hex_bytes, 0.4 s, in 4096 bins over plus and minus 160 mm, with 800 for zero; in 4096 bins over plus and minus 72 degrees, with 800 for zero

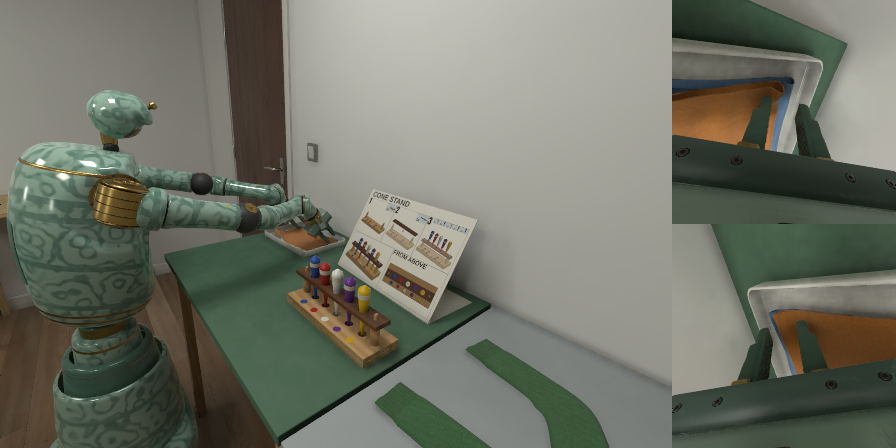R -19 484 1263, 48 76 43, -58 64 -49, 28. L -156 484 1419, 49 77 41, 59 -64 50, 28. Base. Camera 520, 1 32 95, 100 -2 0

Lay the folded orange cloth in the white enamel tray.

7FC7E58017FD8027FEBDF8008157FD800800800BF3800800800
